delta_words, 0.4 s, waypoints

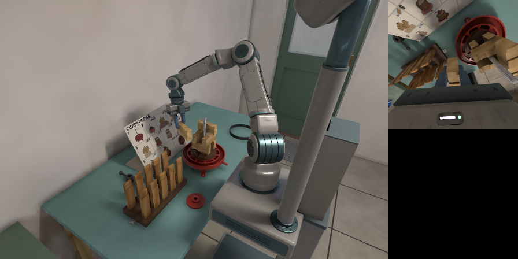R -64 617 1034, 10 98 -17, 86 0 52, 26. Base. Camera 894, 1 53 85, 100 -1 0

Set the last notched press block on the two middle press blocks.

R right 71 away 39 ccw 24 close 10 B500500500
